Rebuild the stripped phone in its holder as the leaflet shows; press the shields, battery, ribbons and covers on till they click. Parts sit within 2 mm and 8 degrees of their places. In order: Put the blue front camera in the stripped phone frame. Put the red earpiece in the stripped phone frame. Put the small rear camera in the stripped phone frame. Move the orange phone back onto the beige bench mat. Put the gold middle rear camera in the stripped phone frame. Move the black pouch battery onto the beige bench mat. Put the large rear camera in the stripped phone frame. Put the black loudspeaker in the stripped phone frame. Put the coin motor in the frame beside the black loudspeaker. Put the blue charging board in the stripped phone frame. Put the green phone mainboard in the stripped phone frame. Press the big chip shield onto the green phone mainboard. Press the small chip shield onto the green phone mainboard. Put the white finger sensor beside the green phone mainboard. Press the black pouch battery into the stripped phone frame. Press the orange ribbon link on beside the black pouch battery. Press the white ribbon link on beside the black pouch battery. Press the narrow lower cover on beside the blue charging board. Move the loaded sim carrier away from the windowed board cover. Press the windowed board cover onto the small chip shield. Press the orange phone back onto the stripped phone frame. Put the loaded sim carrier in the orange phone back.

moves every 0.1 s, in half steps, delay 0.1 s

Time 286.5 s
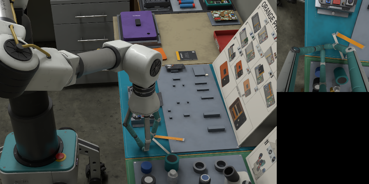C538 R506738492500600500595500468003t500496699i508505700m492504700e438631441

R499496502
R499492502
R497488503
R499472504
R499458510
R500440534500492500500
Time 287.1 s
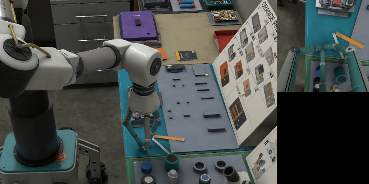C538 R506737492500600500595500468003t500495699i508504700m492504700e438630441

R502434565500482500500
R505446602500464500500
R507466627500452500500
R506486637500448500500
R505498629500452500500e579546547
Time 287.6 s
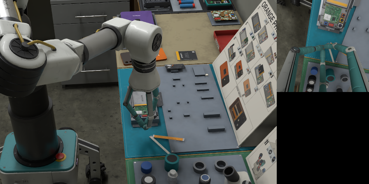C538 R507727505500600500599500484003t500495699i508504700m492504700e444632443

R503514598500466500500
R502526562500478500500
R499524531500488500500
hold
hold
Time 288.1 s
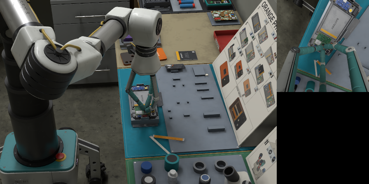C538 R508729524500600500600500508003t500495699i508504700m492504700e456640451

hold
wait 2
R496500502
R496502502
R496504502
hold
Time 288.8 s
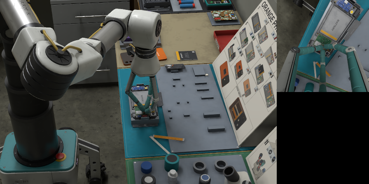C538 R508731524500600500600500509003t500495699i508504700m492504700e456641451

R499504502
R499504502
R499504502
R499504502
R499506502
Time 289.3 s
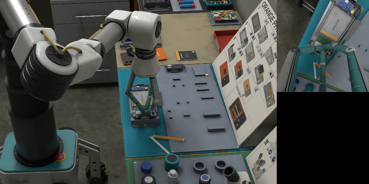C538 R508731524500600500600500509003t500495699i508504700m492504700e456641451

R499498502
hold
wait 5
R496504502
R496510502
R496514502
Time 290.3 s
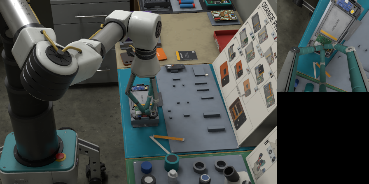C538 R508731524500600500600500509003t500495699i508504700m492504700e456641451

R496516502
R497516500
R497516500
hold
hold
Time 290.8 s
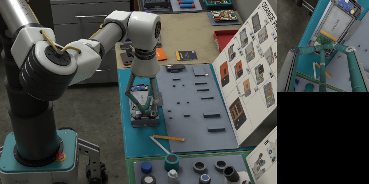C538 R508732524501600500600499509003t500495699i508504699m492504699e455641451

R497510500t500507498m510495497
R497506500t500503499i494497498m507497498
R497502500t500497500i499500500m501500500
Rt500493500i502502500m497503500
R496496502t500492500i503503500
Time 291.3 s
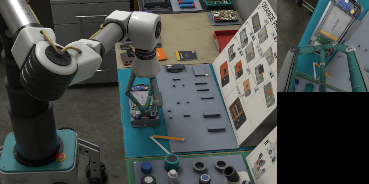C538 R508732524500600500600500509004t500494699i509504699m492503699e455641451

R496492502t500494501m496504501
R496486502t500494501i503503501
R496484502t500495502i501501501m500500501
R497486503t500499500m500499500
Rt500502500
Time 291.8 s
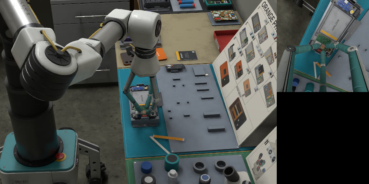C538 R508730524500600500600500509016t500485700i512507700m488507700e455641451

hold
hold
hold
R500478503t500497500i502501500m498502500
R506458508500494500500t500492500i506504500m493504500
R521446521500466500500t500487500i511506500m489507500
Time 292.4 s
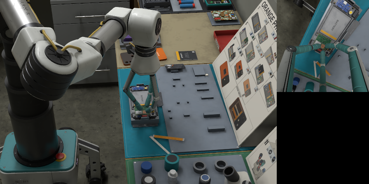C538 R508728524500600500600500509017t500485700i513507700m487507700e455641451

R537448540499432502500t500484500i514508500m486508500
R549462550497406503500t500483500i515509500m485509500
R554476554497394503500t500483500i515509500m485509500e567498545
R551488552497388503500t500484500i515509500m485509500e564496545
R546494548497386503500t500484500i515509500m485509500
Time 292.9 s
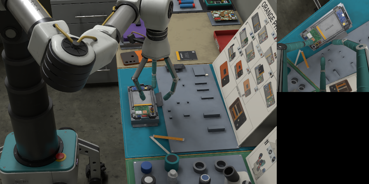C538 R516721532499600499582502557068t500459700i534520700m466520700e465639456

R543498545499386504500t500483500i515509500m485509500
R542498544499386504500t500483500i515509500m485509500
R540498542500386506500t500483500i515508500m485509500
R538496541500386506500t500484499i515508499m485508499
R538498538500388506500t500486499i513507499m487507499e544486544
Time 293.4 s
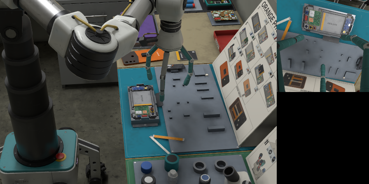C538 R525720540497600497515504599124t500431700i559534700m441535700e476639466

R538498538500388506500t500491500
R538498538502388507500m496502500
R537498540501386508500
R537496540502386510500
R537496540502386510500
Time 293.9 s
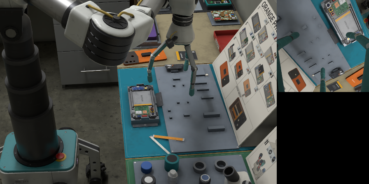C538 R533720548495600494440502580148t500419700i569540699m430540699e486637475

R538496538503386508500
R540496540503388508500
R538498541505388510500e535484551
R540500542504388511500e535484557
R543500545504386511500e534486561
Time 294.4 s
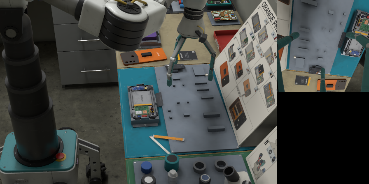C538 R541720556493599492401494513148t500419700i569540699m430540699e493634486

R545506546505386512500e533492568
R545518546505386512500e529500570
R542534544505390512500e525508572
R531548532505406510500e517518560
R519550521505428507500e509520542
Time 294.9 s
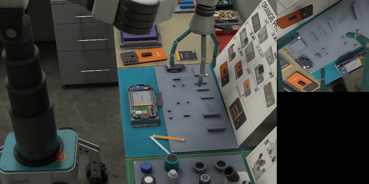C538 R550724564491599489422486439148t500419700i569540699m430540699e500633500

R508538509505456504500
R502520504
hold
hold
hold
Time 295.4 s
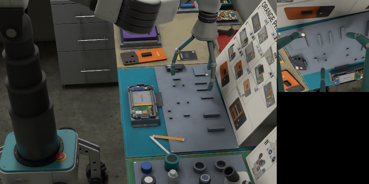C538 R552730566491599489441486421148t500419700i569540699m430540699e501635505

hold
R497500500
R494500498
R490502494
R489502491
R489506491
R494508495
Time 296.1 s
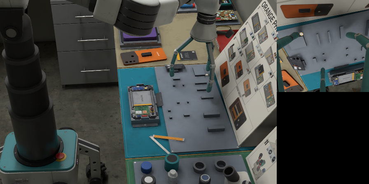C538 R551731565492599489441486421148t500419700i569540699m430540699e500636504

R496510499
R497510500
R497510503
R499510502
R499510502
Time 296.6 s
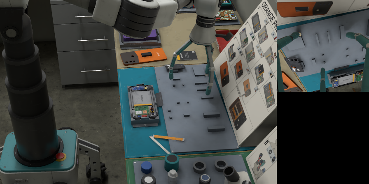C538 R551734564491599489440486421148t500419700i569540699m430540699e500637504

hold
R499496502t500501500
R497496500
hold
hold
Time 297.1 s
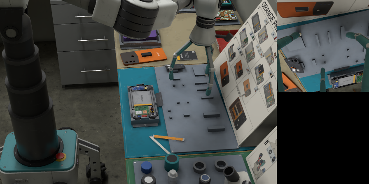C538 R551734564492599490440487421147t500420700i569540699m430540699e500637504

hold
hold
hold
R498498499
R498500496
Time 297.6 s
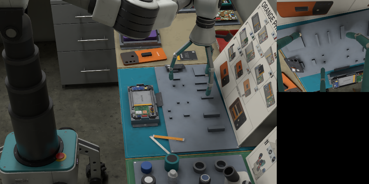C538 R551734564492599489440487421147t500420700i569540699m430540699e500637504

R498500490
R499500486
R500500484
R499500486
R498500490
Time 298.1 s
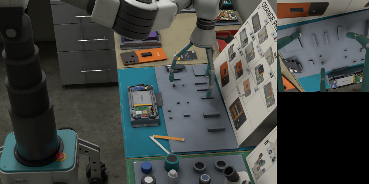C538 R551734562492599489440487421147t500420699i569540699m430540699e499637502

hold
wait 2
R499498502
hold
R499494502
R499490502
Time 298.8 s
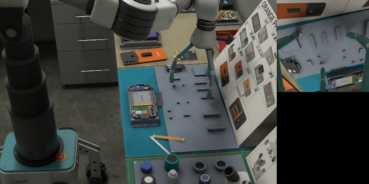C538 R551734561492599490440487421147t500420699i569540699m430540699e499637501

R499484502
R498480509
R496474520
R495476524
hold
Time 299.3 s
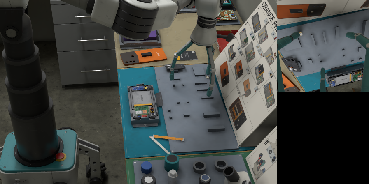C538 R551732561492599489440486421147t500420700i569540699m430540699e499636501

hold
hold
hold
R499486502501498498500
R497474500505498494500
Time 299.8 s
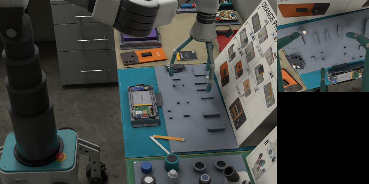C538 R551730564492599489441486421147t500420700i569540699m430540699e500635502

R497468497513500488500
R495470496522500484500
R495478496519500487500
hold
hold
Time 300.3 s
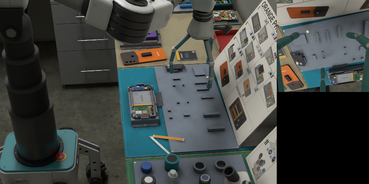C538 R551725563499600499440499420147t500420700i569540699m430540699e497634493

hold
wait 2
Rt500499500i501501500m499500500
Rt500495501i505503501m496502501
Rt500489501i509505501m491505501
Rt500487500i511506500m489507500
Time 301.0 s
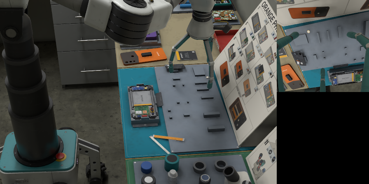C538 R551725564500600500440500420155t500416700i573542700m427542700e496634492

Rt500490499i509505499m491505499
hold
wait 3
R497494500t500506500i494497500m506497500
R497492500t500511500i490494500m511494500
R499488502t500512500i489494500m511494500
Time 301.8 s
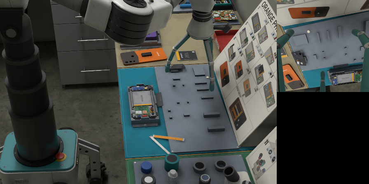C538 R551725564500600500440500420175t500406700i582547699m418547699e496634492

R497486503498502499500t500512500i490494500m510494500
R500486506498508499500t500512500i490494500m511494500
R502486507500516500500t500511500i490494500m511494500
R506490508500524500500t500511500i489494500m511494500
R508492509500528500500t500512500i489494500m511494500
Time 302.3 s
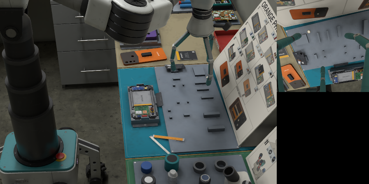C538 R551722564500600500438500422133t500427700i564537699m437536699e496633492

R506496511500530500500t500511500i489494500m511494500
R505496510500530500500t500511500i489494500m511494500
R505498510500530500500t500512500i489494500m511494500
R505498510498530499500t500512500i490494500m510494500
R505498510498530499500t500512500i490494498m510494495
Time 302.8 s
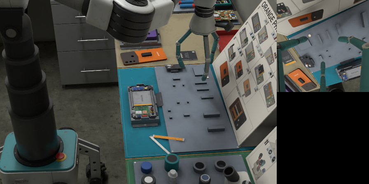C538 R553722565500600500423500436094t500445700i546527699m455526699e497634494

R503498508498530499500t500512489i490494488m510494485e505498510
R505498507500530500500t500512478i490494479m510494475
R505498507500530500500t500512470i490494472m510494474
R503496508500528500500t500511480i491495481m509495484
R503496508500528500500t500511490i491495490m509495493
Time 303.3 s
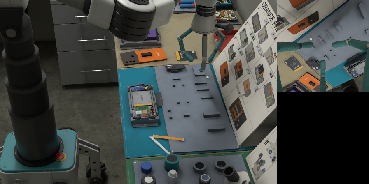C538 R554722567500600500411500454051t500467677i528516677m473515674e498634496

R503498508500530500500t500510498i492495498m508495499
R503498505500530500500t500511500i490494500m510494500
R503498505500530500500t500502499i498498499m502499499
R502498507500530500500t500507496i491495495m508495495
R503498508500532500500t500504500i496498500m502499500
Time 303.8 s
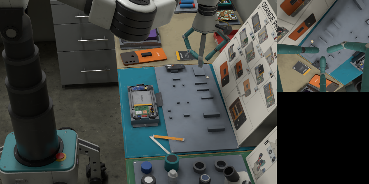C538 R555722568500600500404500474020t500483667i515508668m486508667e498635497

R505498510498538499500t500505499i494497498m505497499
R508498512498560499500t500498503i501501503m499501503
R511498515498584499500t500501500i498499500m502499500
R514502517500602500500t500506497i493496497m507496497e506514526
R514504517500610500500t500501501i501500501m499500501e505514525
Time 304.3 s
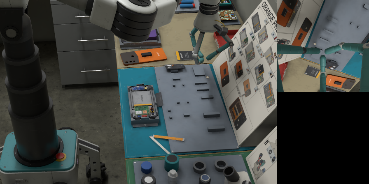C538 R557722570500600499400500508012t500486667i510506667m490506667e499637500

R513508516500614500500t500498502m497502502e503516524
R511510515500614500500
R510512513498614499500
R509514511498614499500
R506518511500614500500
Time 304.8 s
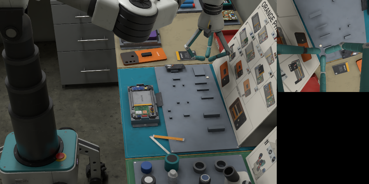C538 R560724572499600500436500577013t500487667i511506668m489506667e499640505

R506518508500616500500
R505520507500616500500e497522516
R503520508498614499500
R503522508498614499500
R502522507500614500500
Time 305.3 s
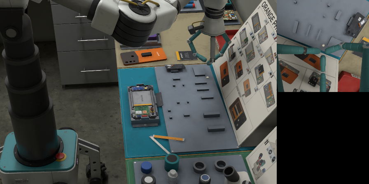C538 R562728574499600500511500599013t500487668i511506668m489507667e498646508

R502524504500616500500
R502524504500616500500
R499528504498614499500
R499530504498612499500e488532516
R499534502498602499500e488530514
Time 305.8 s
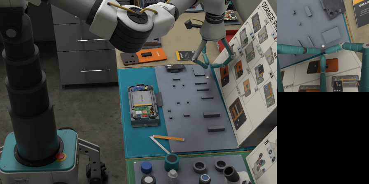C538 R562733575499600501580500560013t500487668i511506668m489507667e496653512

R499534502500588500500e488528514
R499526502500558500500e491520511
hold
hold
R499500502501504498500
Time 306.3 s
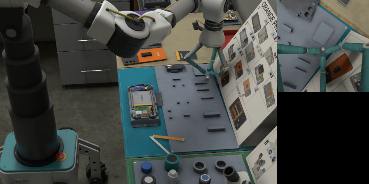C538 R563740575499600500599501510013t500487668i511506668m489507667e494658514

hold
hold
hold
R499508502
R500518500
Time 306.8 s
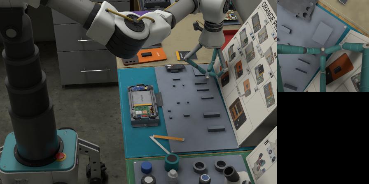C538 R563740575500600501600500508013t500487668i511506668m489507667e494658514

R500522500497500500500
R500518500
R499512502
R499508502
R497506503
